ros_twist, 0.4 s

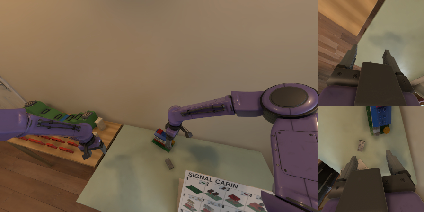R 478 -129 206, 1 0 -100, 76 -65 1, 80. L 475 325 142, 0 0 -100, 9 -100 0, 73. Base. Camera 134 -9 769, 75 -8 -65, -11 -99 0

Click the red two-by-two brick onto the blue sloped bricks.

finished: true
